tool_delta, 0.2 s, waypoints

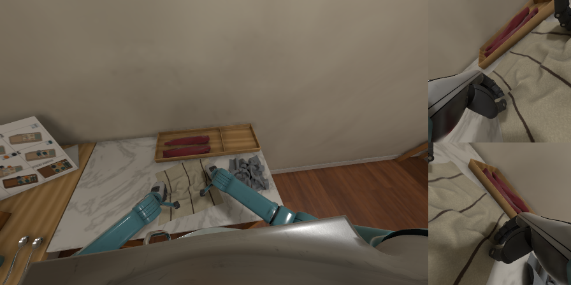R -16 687 299, 0 100 0, -35 0 94, 21, tips 15 29 124, 22 65 125, 4 65 125. L -233 689 212, 0 100 0, 32 0 -95, 2, tips 17 -44 119, 21 -58 122, 4 -63 123. Base. Camera 1542, 0 79 61, 100 0 0

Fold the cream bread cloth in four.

R500500501500500500501t500499501i500501501m500500500 L500499500500500500504t499504502i500499501m500500501 B500500500
